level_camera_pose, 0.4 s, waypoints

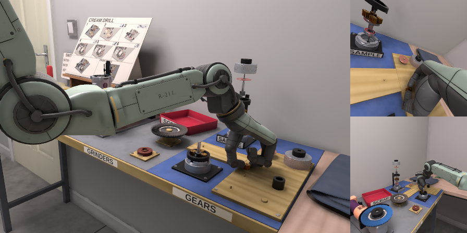R 199 323 616, 0 100 0, 99 0 17, 3, tips 22 39 128, 24 71 131, 8 52 86, -13 49 76. Base. Camera 324, 1 30 95, 100 -5 0
R550581404500600500599500517003t500500500i500500500m500500500r500500500 B500500500

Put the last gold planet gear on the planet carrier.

R550579404500600500599500517000t500503499i501496499m500500496r500501496
